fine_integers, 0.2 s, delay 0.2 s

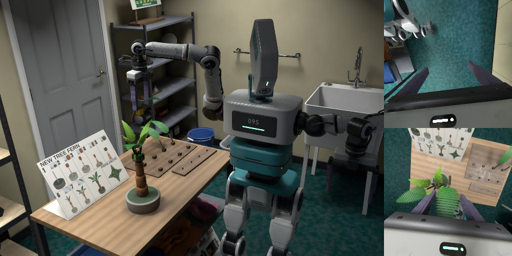R 320 -466 495, 0 -7 -100, -100 -3 0, 78. L 308 429 288, 0 0 -100, 0 100 0, 128. Base. Camera 1530 530 1069, -78 -47 -41, -50 86 -4
31967,-46550,49483,22147,-21572,803,7779,30811,42917,28766,22,-31413,-13,12800,0,0,0

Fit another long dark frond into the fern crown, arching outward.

34445,-39726,48469,26384,-16463,777,6778,30829,42916,28768,26,-31421,-1,12800,0,-2,0
